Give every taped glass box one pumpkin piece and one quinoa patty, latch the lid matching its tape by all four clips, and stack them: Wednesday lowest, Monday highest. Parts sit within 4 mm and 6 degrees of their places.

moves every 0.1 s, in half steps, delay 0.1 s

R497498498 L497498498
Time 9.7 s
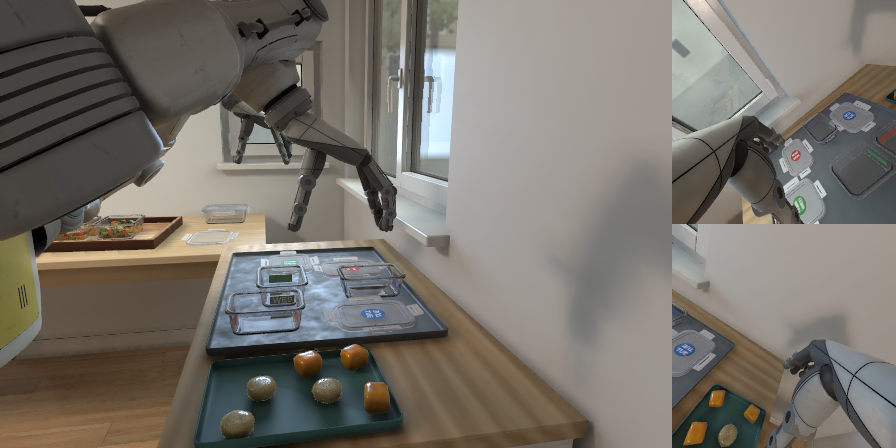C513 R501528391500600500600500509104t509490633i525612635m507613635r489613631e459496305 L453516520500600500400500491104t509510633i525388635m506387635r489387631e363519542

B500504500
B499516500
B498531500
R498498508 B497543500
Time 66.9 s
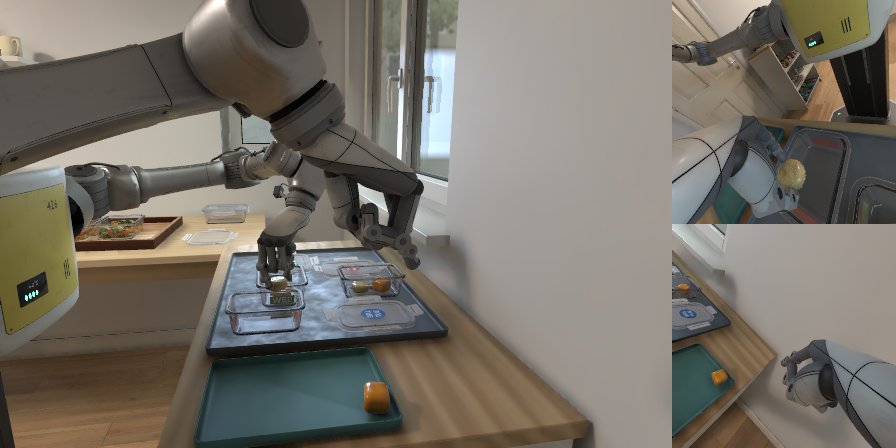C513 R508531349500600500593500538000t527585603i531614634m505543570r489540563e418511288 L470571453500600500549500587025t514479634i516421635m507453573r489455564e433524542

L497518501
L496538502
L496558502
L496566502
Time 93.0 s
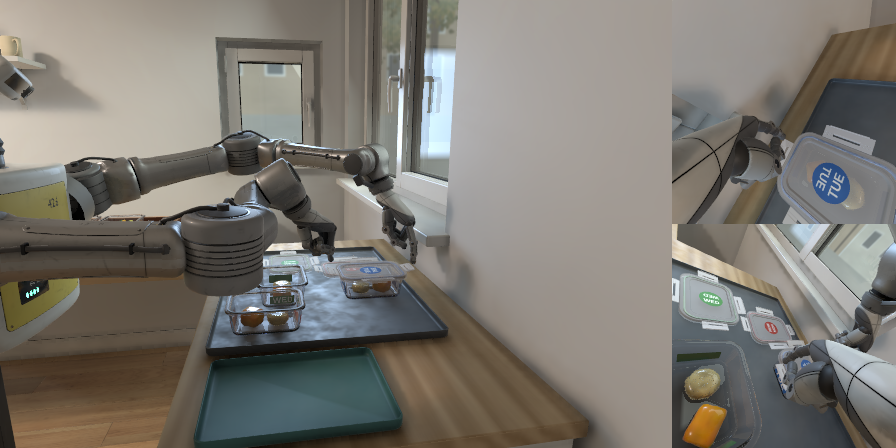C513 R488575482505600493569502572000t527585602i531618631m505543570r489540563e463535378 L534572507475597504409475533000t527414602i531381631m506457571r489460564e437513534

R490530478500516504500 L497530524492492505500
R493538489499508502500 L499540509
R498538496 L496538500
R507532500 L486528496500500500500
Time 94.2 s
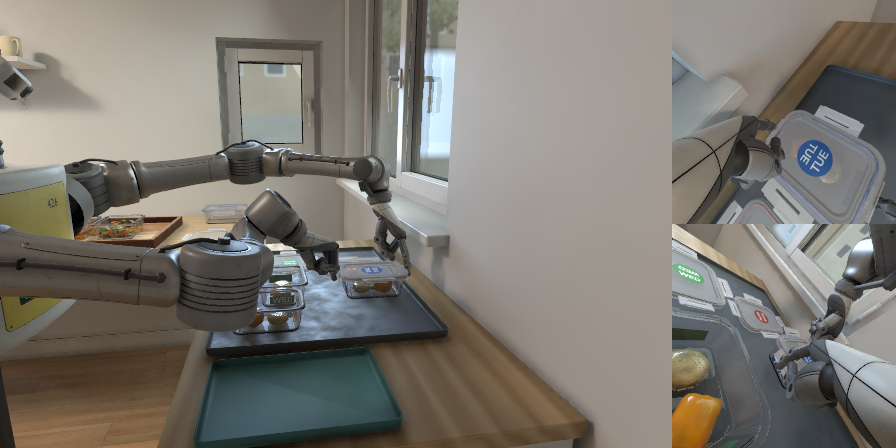C513 R493585481519598496571489570000t527585602i537604635m505543570r489540563e462544376 L527580509459591497412462530000t527414602i527364622m506457571r489460564e439518532

R474498489495508527500i492521494e502482508 L522512502505504477500i505524511e495502509
R462496489495506523500i493517494 L531508503504504482500i504521508
R463494491496504514500i493514494 L531504503503502488500i502520506
R474494496498502508500i498503498 L520500503i500514504
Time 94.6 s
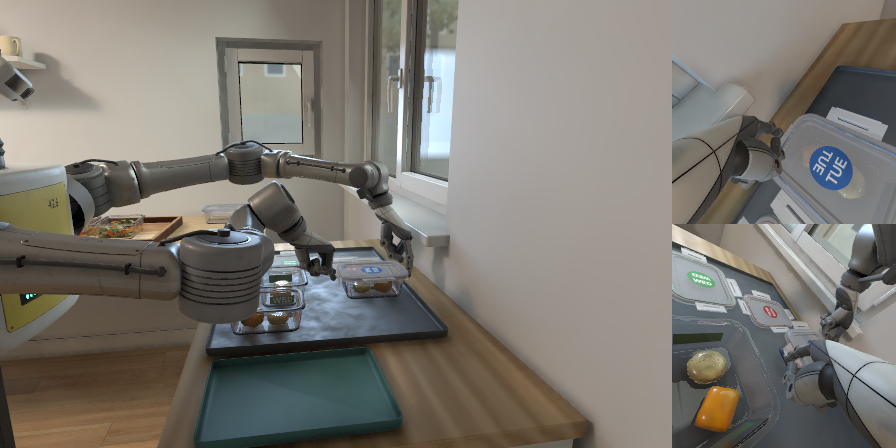C513 R486586479503600493574503568000t527585602i527627628m505543570r489540563e462542376 L535582510472596499408474530000t527414602i533390634m506457571r489460564e439519533

R491496499i503494502 L498498499i499496499
R513498501i505491504 L480498495i498488497
R524498503 L473496495
R522496502i501497501 L475496494i499494498
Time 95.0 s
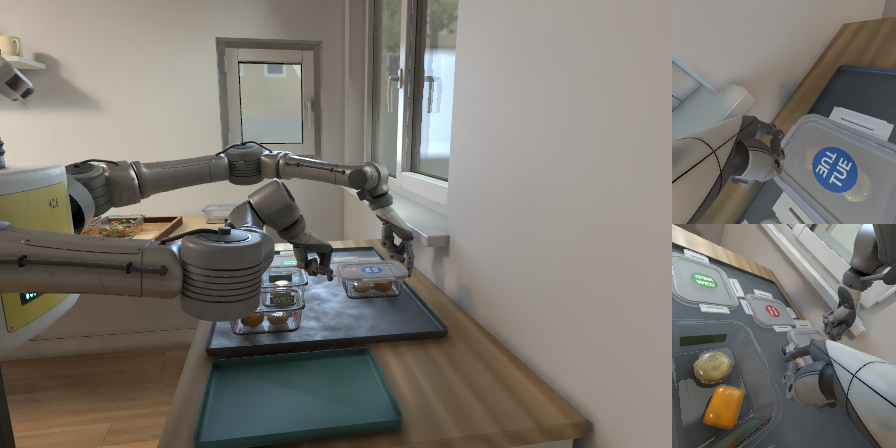C513 R488585480502600492574504567000t527585602i531620631m505544570r489540563e462541377 L533582510473596500408474530000t527414602i532384632m506457571r489460564e437518536

R513498498 L483498494
R505498496 L489498495
hold
R499498497 L496496495500502500500
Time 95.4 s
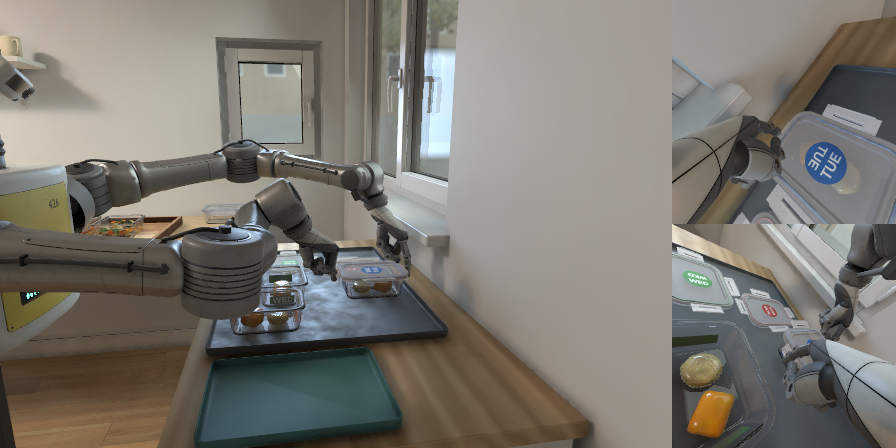C513 R490585480502600492574504568000t527585602i532618631m505544570r489540563e462541377 L531582510473596500408475530000t527414602i530378630m506457571r489460564e435517538

Ri499501500 Li502504501
R497498498 L498498496i502505502
R493498496i499502500 L501498498
R489496495 L507496500i502505502
R483496497 L512494500i502505502
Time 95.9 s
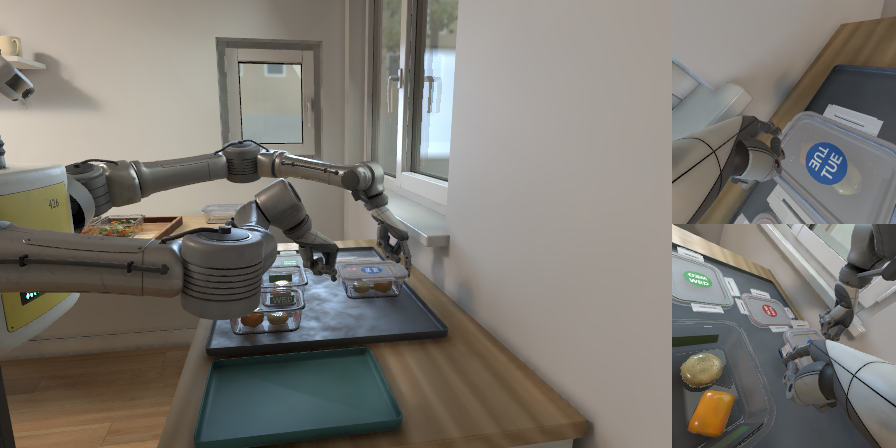C513 R489585479502600492574504567000t527585602i531619631m505543570r489540563e462541377 L531582510473596500408475530000t527414602i531380631m506457571r489460564e436518537

R483492497i500499500 L510490499
R488486497 L506484499i500499500
R494478499 L501476498i499497499
R497472498 L498470499
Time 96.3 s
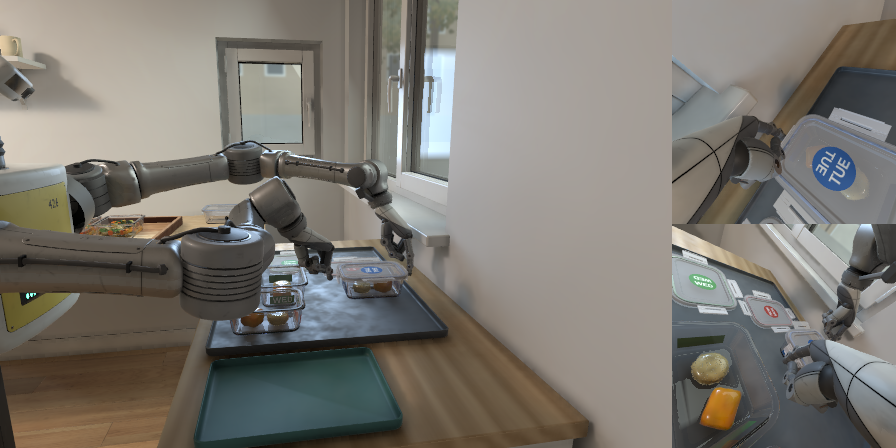C513 R487584479502600492574504567000t527585602i531618631m505543570r489540563e462541376 L534581510473596500408474531000t527414602i533384632m506457571r489460564e437518535

R510466492502500501500 L488466504499502497500i499499499
R528464482505498503500 L472466515497506493500e476480532
R550470468506494506500 L450474532495512490500
R575480455509490508500 L428486548492518486500
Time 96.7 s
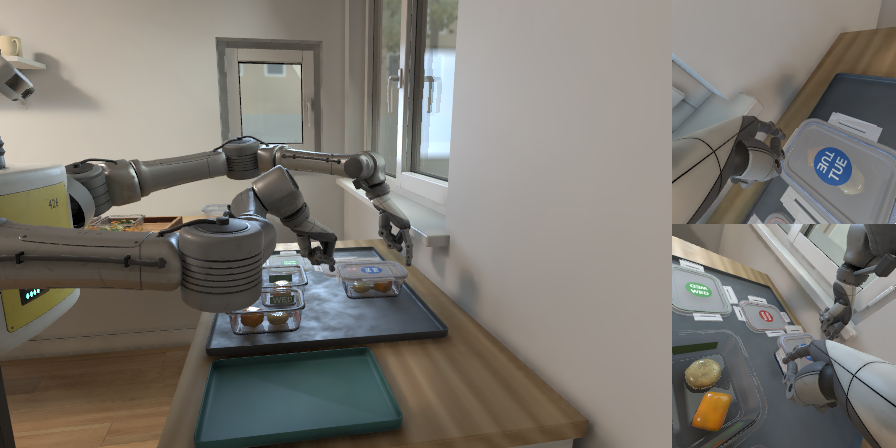C513 R491577477500600494573504568000t527585602i531618631m505543570r489540563e463537373 L530574513476597499409478534000t527414602i531382631m506457571r489460564e431513543

R591490448513488510500 L419500556492522483500
R595496446513488510500 L415504558489522484500
R584504448511490509500e500502477 L423512553490520487500
R567512457507492507500 L437520546490516489500
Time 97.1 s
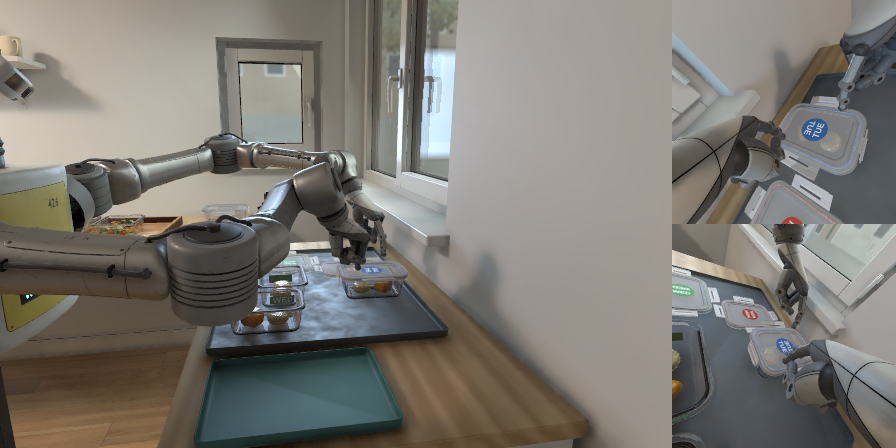C513 R510576467492600501566504575000t527585602i531618631m505543570r489540563e463538364 L514574525488599496413492549000t527414602i531382631m506457571r489460564e411514561

R546524467507494504500 L458530530493510493500
R520536482 L478538517
R504540493 L492540502e506514499
R498534503 L498534492499500502500
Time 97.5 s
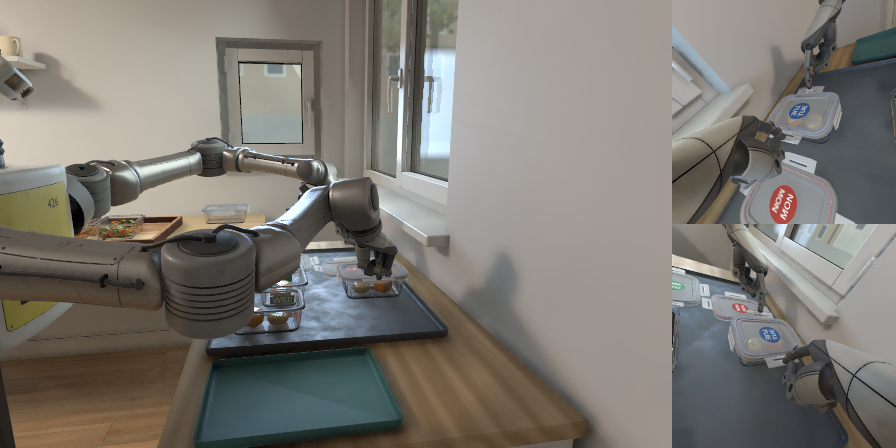C513 R518581461489599505563503577000t527585602i531619631m505544570r489540563e463542363 L507581530493599493416498554000t527414602i531381631m506457571r489460564e405518566

R495526516504500500500 L501526479496502500500
R492514528513500501500 L502516471485500498500
R491510534521500504500 L503512464478500498500i502499500
R490508536527500505500i504505498 L505508461474502496500i504495499
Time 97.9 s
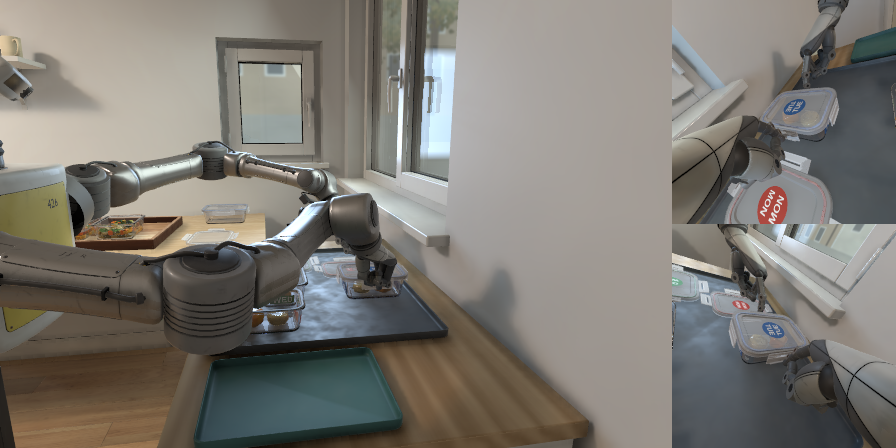C513 R518586465489599512564498577000t527585602i526612633m505544570r489540563e462547364 L508586527494599485415503553000t527414602i527387632m506457571r489460564e406521566

R488506530523498505500i507506498 L501506463479504496500i507492498
Ri511516495 Li511488496
R488500509496494500500i514521494 L497502486505506503500i514484495
R491498492480494497500i515523493 L494500501520506505500i516480494
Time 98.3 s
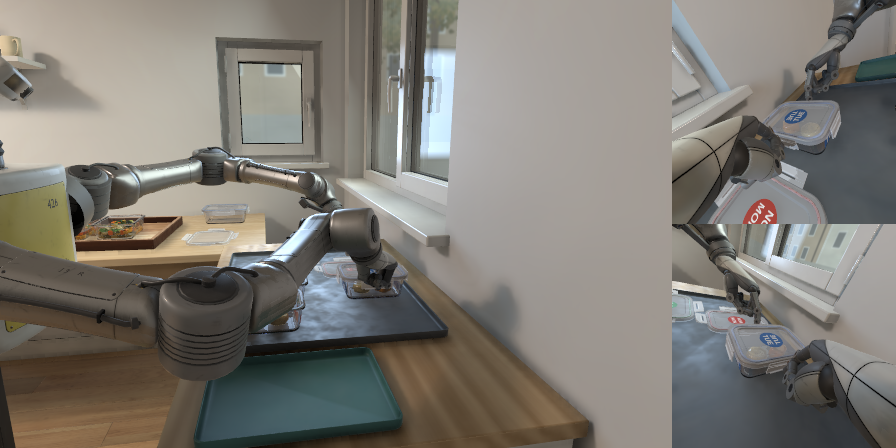C513 R518587468488596524566490574000t527585602i521602635m505544570r489540563e461551362 L509586524497596474415511551000t527414602i521396635m506457571r489460564e405523567

R495496478472492497500i516523493 L492496516526506507500i516480494
R498494466473492498500i514519493 L491494530526508507500i514484494
R500492465482494498500i511515493 L493494531518506504500i511487494
R500492474i507512493 L494494522i507491495
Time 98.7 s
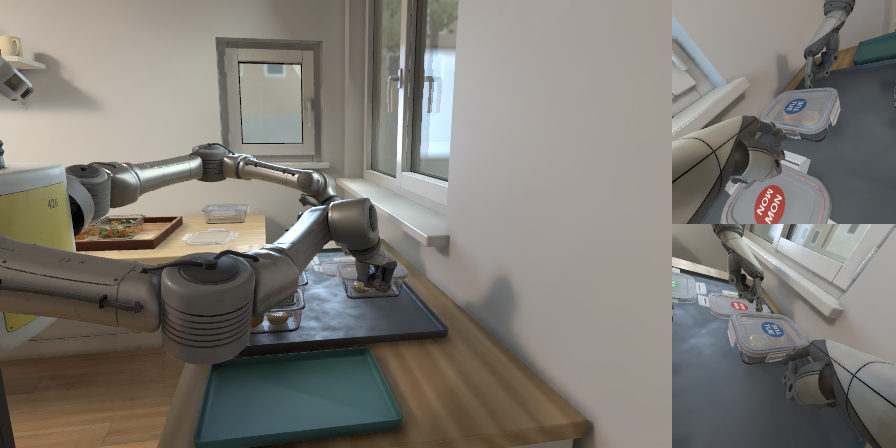C513 R518587462490599507564501577000t527585602i536623629m505544570r489540563e462545362 L507586530493599490416499554000t527414602i537377629m506457571r489460564e405520566

R498496492i499501499 L495496504i495503502e508496495
R495498511i493493504 L499498483i492507504
R494498522i492490505 L503496472i492507504
R494498522i495493504 L502498473i496504501
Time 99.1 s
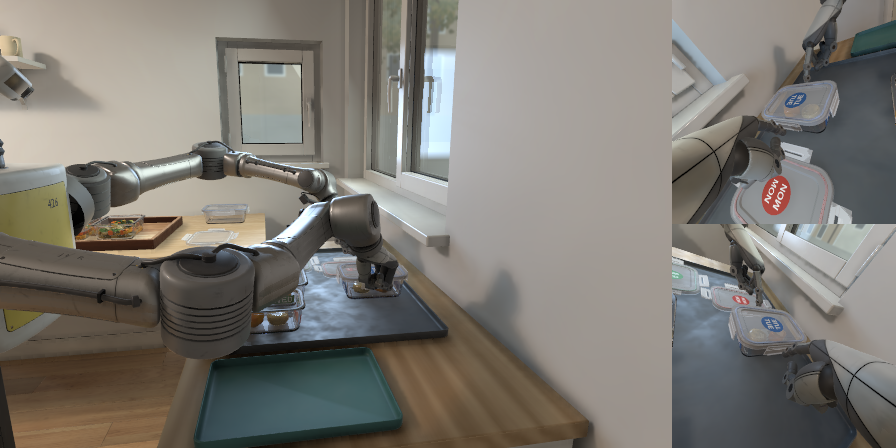C513 R518586462490599505563503577000t527585602i535624629m505544570r489540563e462545363 L507586530492599492416498554000t527414602i533379630m506457571r489460564e406519566

R496496514i498496502 L501498484
R496496507500500500500i499499500 L498498492
Ri501501499 Li502498500
Li502498500
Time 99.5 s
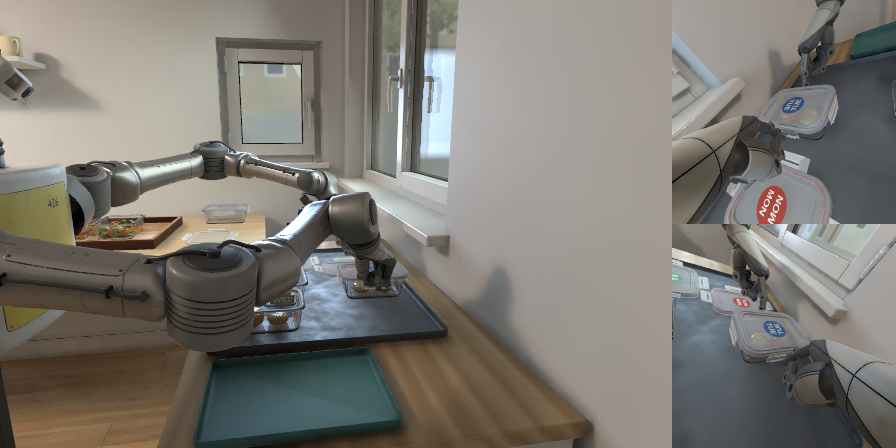C513 R518586464490599505564503577000t527585602i529616632m505544570r489540563e462544365 L507586528492599492416498554000t527414602i529383631m506457571r489460564e407519565

Li503497499
R497498498i503503499
R497498493 L497498501i504497498
R497498489i503504499e503492499 L496496507i504496498
R499496486 L495494511
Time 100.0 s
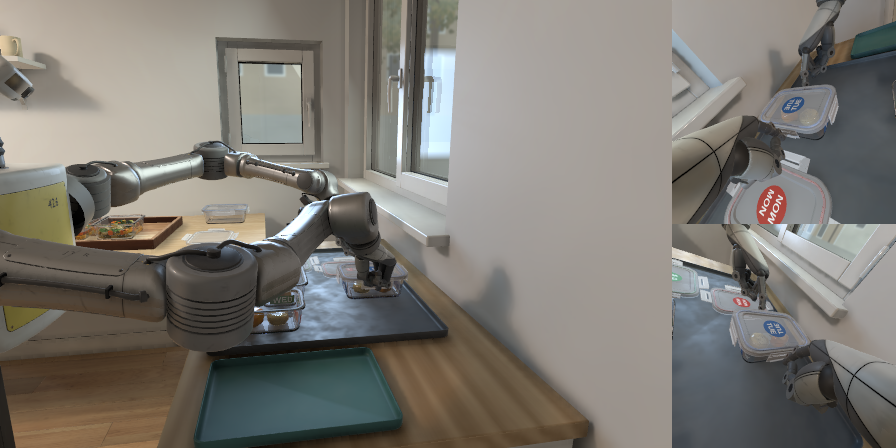C513 R518586464490599505564503577000t527585602i530617631m505544570r489540563e462544365 L507586528492599492416498554000t527414602i530383631m506457571r489460564e406519565

R501490484 L495490511
R498486487i499499500 L496486507i499501501
R500480493 L498480503i498502501
R498476496 L498474499
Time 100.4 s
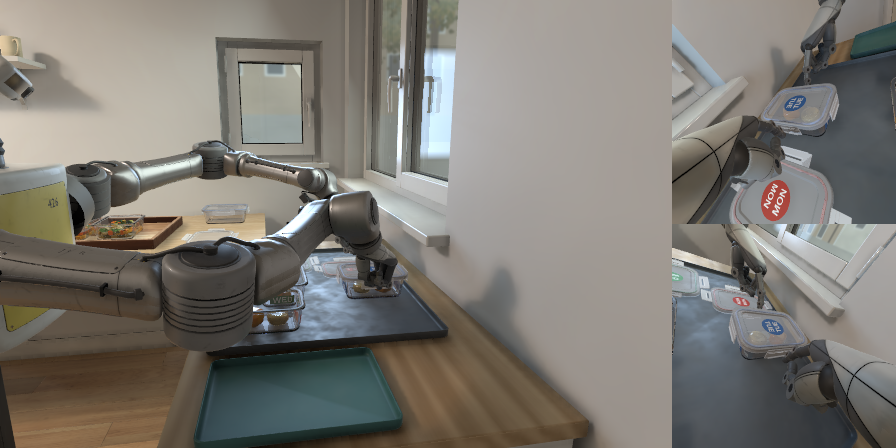C513 R518584461490599505563503577000t527585602i532619631m505544570r489540563e463542362 L507584530492599492416498554000t527414602i533380631m506457571r489460564e405518566

R496466500 L498466499
R495454504 L497456501502498501500
R486452519498496496500 L503460511502494501500
R468460544494490494500 L508474526502486504500
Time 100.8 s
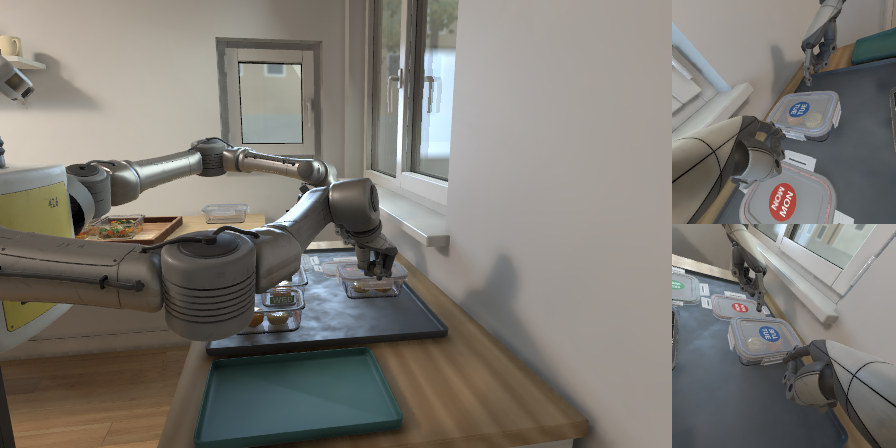C513 R518577462490599505563503577000t527585602i531619631m505544570r489540563e463537364 L507577531492599492416497553000t527414602i531382631m506457571r489460564e405515566

R454474568493484493500 L511492540503478507500
R444486580494480491500 L515504549505474508500e516494489
R440494585495480490500 L515510552505474508500
R440496585495480490500 L515510552505474508500
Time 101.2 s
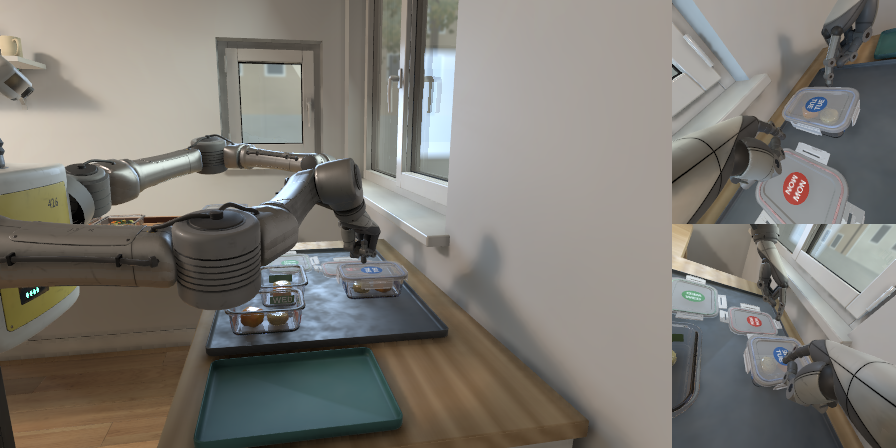C513 R508572477495600499553503585000t527585602i531619631m505544570r489540563e463534377 L510576541488599493408492539000t527414602i531382631m506457571r489460564e406514564

R440502585495480490500 L516512550505472508500
R442512582495480490500e488494577 L515510549505472508500
R445526579495480490500e484502572 L515508549505474508500e529506483
R446540572497482489500e482516567 L514508546503476507500
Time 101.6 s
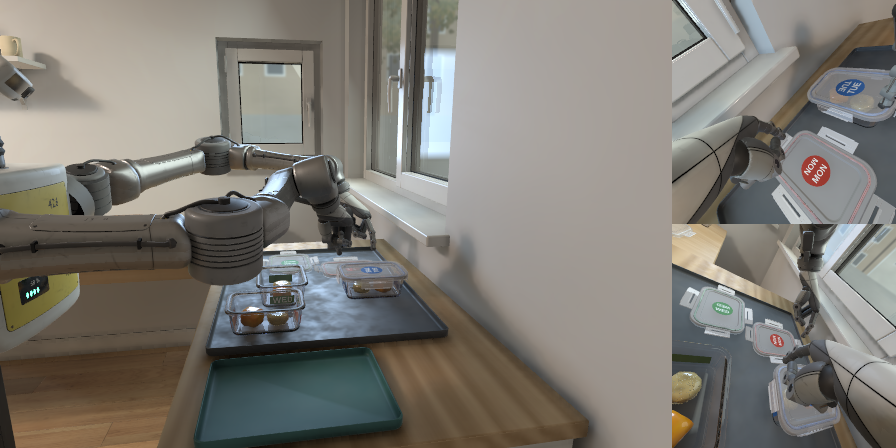C513 R496574495503600494540504591000t527585602i531619631m505544570r489540563e460533392 L513579552483598492403485519000t527414602i531382631m506457571r489460564e410516562

R453542561498486492500 L511506535503480507500
R468536541499490494500 L504508524501488506500
R481518523500494496500 L503500514502492501500
R490506508
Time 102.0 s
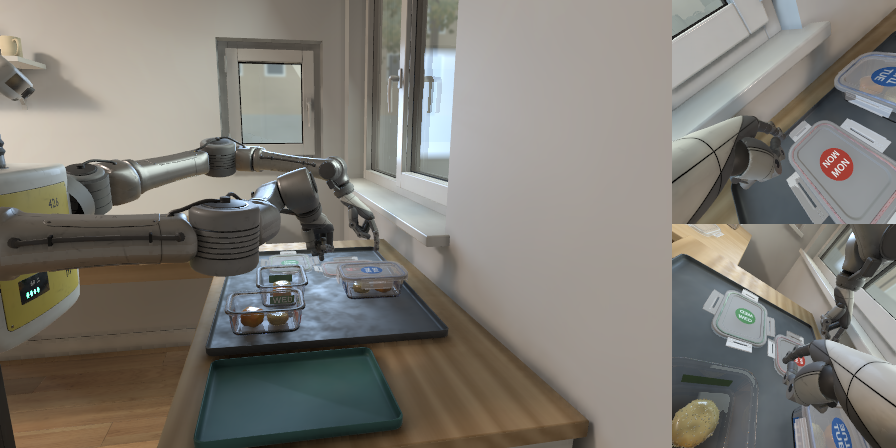C513 R488583507509599492532504595000t527585602i531619631m505544570r489540563e457536401 L516581560480597490402480507000t527414602i531382631m506457571r489460564e413516560

R496500500501498498500 L498496499
hold
R498498499500500500500
hold
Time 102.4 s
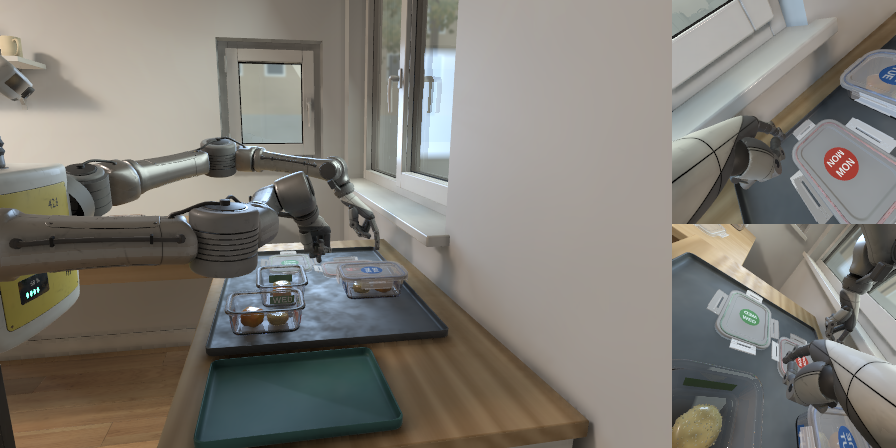C513 R488583508511599493531504595000t527585602i531619631m505544570r489540563e457537401 L516581560480598491402481506000t527414602i531382631m506457571r489460564e413516560

hold
R498496496
hold
L498496496
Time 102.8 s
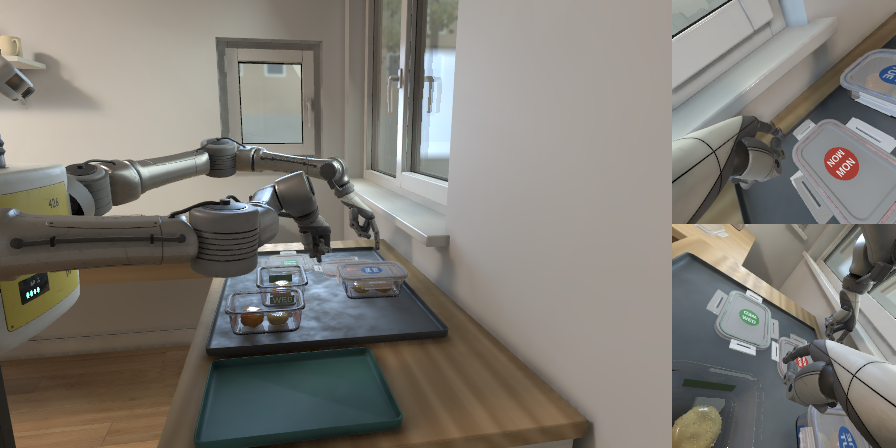C513 R488583508510599493531504595000t527585602i531619631m505544570r489540563e457536401 L516581560480598491402481506000t527414602i531382631m506457571r489460564e413516560

hold
L498496496
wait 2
R498512496 L498512496
R498528496 L499528497499500502500
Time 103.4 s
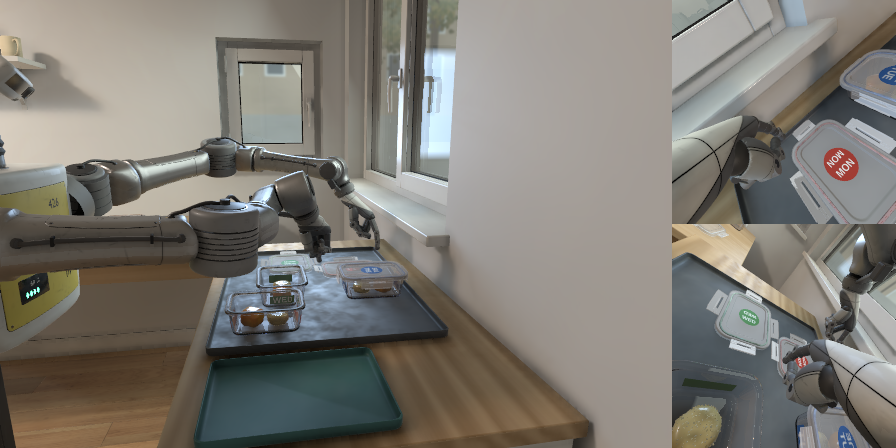C513 R488584508510599493531504595000t527585602i531619631m505544570r489540563e457537401 L516582560480598491402481506000t527414602i531382631m506457571r489460564e414517560

R498536499 L499536497
R498536499 L499534497
R497528498 L497528498
R498518499 L495518497
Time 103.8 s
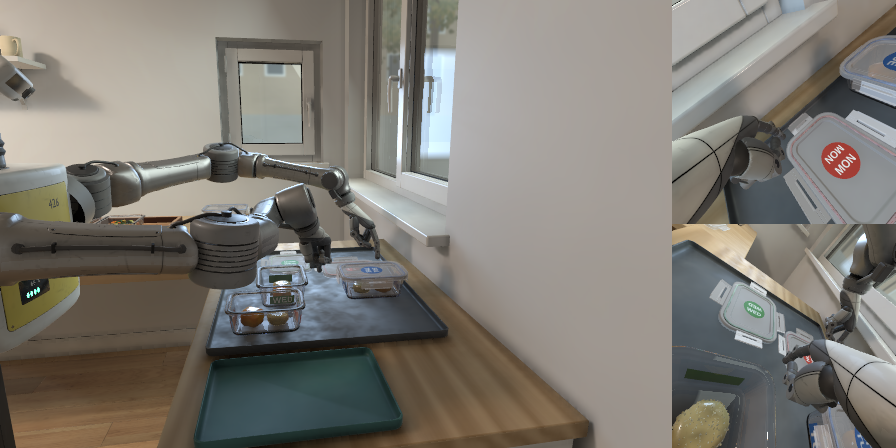C513 R488592508510599492531504595000t527585602i531619631m505544570r489540563e457542401 L516590560479597490402480506000t527414602i531382631m506457571r489460564e415520560

R503510499 L493510493
R506506501 L489504491
R509500505 L486500492
R510498506 L485498491
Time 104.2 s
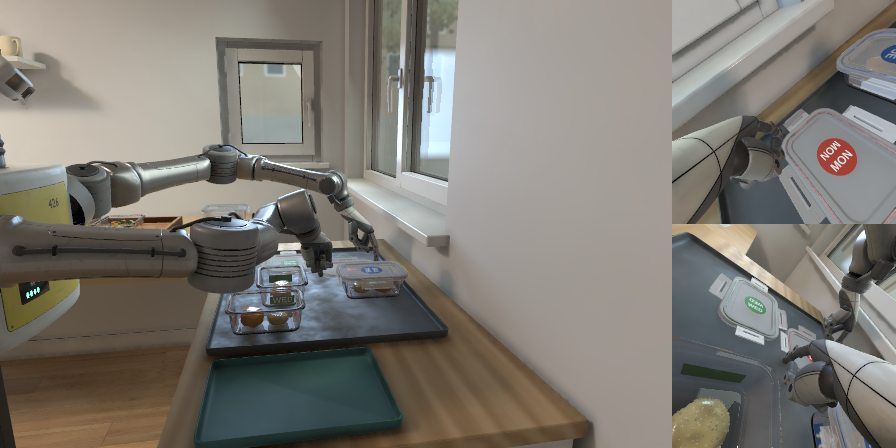C513 R489594509510599492531504595000t527585602i532618631m505544570r489540563e456543402 L515592559480597491402480506000t527414602i531381631m506457571r489460564e413521561

R507496504 L489496491
R504494500 L493492493
R503480499i498504499 L496480495
R501460498i497505499 L496460495i502506502
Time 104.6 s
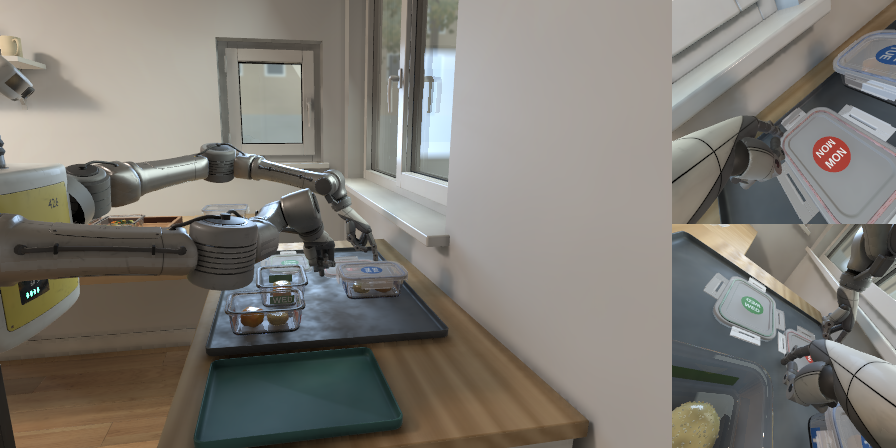C513 R490592510510599493530504595000t527585602i533615632m505544570r489540563e456542404 L514590558480597490402480505000t527414602i530377629m506457571r489460564e412520562

R498432496i497506498 L495432492i502507503e504472493
R495410490501500498500i496506498 L491412488i503507503
R488414467500494500500 L480414464502504501500i503508503
R481434439500488500500i497507497e523466444 L467434442502506501500i503510504
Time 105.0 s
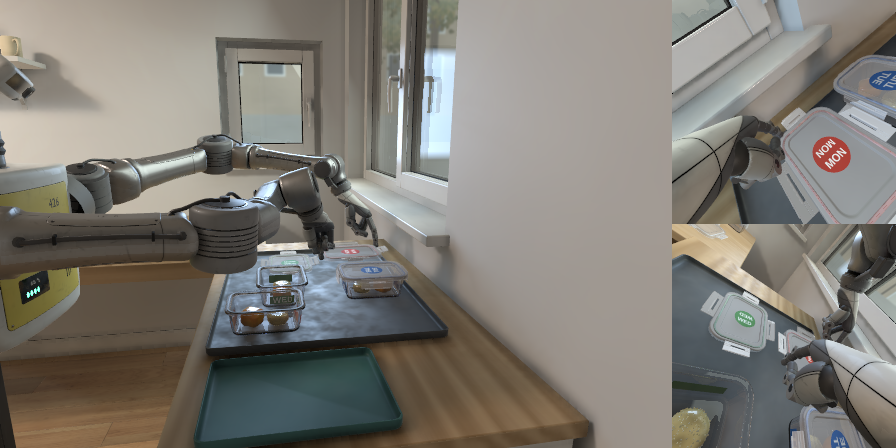C513 R489577507511599493528504596000t527585602i532615633m505544570r489540563e458534400 L512575555480598491402480505000t527414602i530377629m506457571r489460564e409512562

R473460418500482500500i497508497e525482414 L456460419499510502500
R466478402500478500500i497509496 L448480405499512502500i503511504
R465490396502476501500i496510496 L442492399499512502500i503512504
R465494396501476503500i496510496 L442496399499512502500
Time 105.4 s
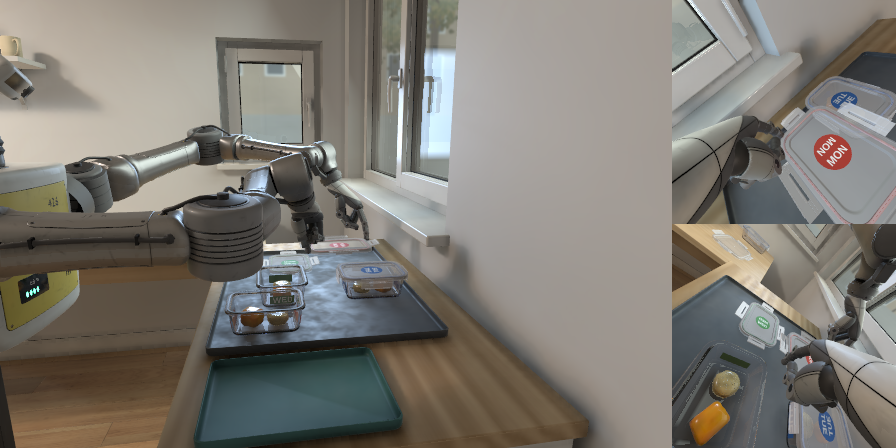C513 R482572488512599496511503599000t527585602i532616632m505544570r489540563e463532379 L503569538480598493402481511000t527414602i530378630m506457571r489460564e402507565

R464496398499478502500i495509497 L442496399499512502500e487484502
R463496400499478502500i495509497 L442496396499512502500
R464496398499478502500i494508497 L442496396498512503500i504512503
R464494398499478502500 L442498396498512503500
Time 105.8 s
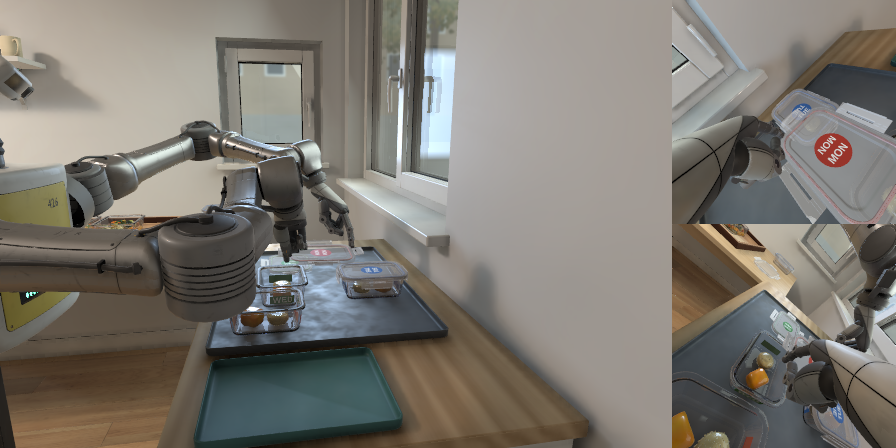C513 R474571467513599498491503600000t527585602i533620631m505544570r489540563e463535357 L492569517479598494403480516000t527414602i530379630m506457571r489460564e399504566

R463496400499478502500 L442498396499512502500i504513504
R463496400499478502500i492505498e479496407 L442498396499514502500
R460494400500478500500i492503499 L445498395498514503500
R460494400499478502500i491503499 L445498395498512503500i504511503
